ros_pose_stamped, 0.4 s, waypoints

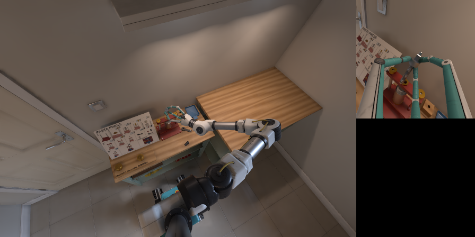R 573 -214 332, 87 45 -19, 43 -89 -17, 21, tips 0 -22 199, 12 8 198, -13 8 198. Camera 36 -40 1212, 44 -21 -87, -44 -90 0
pose: {position: {x: 0.5728, y: -0.2137, z: 0.3325}, orientation: {x: -0.761, y: -0.119, z: -0.604, w: 0.205}}
gripper: {position: 0.0213}
thumb: {thumb_x: 0.0000, thumb_y: -0.0217, thumb_z: 0.1987}
index: {index_x: 0.0118, index_y: 0.0076, index_z: 0.1976}
middle: {middle_x: -0.0133, middle_y: 0.0076, middle_z: 0.1979}

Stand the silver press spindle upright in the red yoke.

pose: {position: {x: 0.5769, y: -0.2097, z: 0.3308}, orientation: {x: -0.708, y: -0.185, z: -0.658, w: 0.176}}
gripper: {position: 0.0070}
thumb: {thumb_x: 0.0000, thumb_y: 0.0003, thumb_z: 0.1914}
index: {index_x: 0.0039, index_y: -0.0087, index_z: 0.1925}
middle: {middle_x: 0.0001, middle_y: -0.0099, middle_z: 0.1908}
